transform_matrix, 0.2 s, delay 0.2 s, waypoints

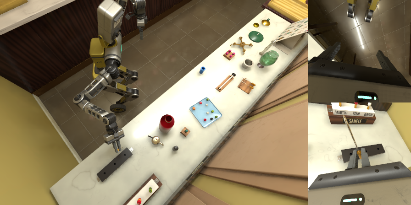R 97 -775 959, 14 -79 -60, -78 -46 43, 11. L 279 27 1124, 0 0 -100, 0 100 0, 110. Base. Camera 282 -855 1905, 6 38 -92, 100 -7 4
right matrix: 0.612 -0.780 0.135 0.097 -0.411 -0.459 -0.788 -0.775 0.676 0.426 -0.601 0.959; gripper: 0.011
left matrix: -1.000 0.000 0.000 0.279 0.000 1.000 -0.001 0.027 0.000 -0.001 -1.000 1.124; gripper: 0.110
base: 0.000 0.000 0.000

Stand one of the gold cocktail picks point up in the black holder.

right matrix: 0.146 -0.986 0.074 0.036 -0.518 -0.140 -0.844 -0.837 0.843 0.085 -0.532 0.915; gripper: 0.000
left matrix: -1.000 0.000 0.001 0.278 0.000 1.000 -0.001 0.027 -0.001 -0.001 -1.000 1.124
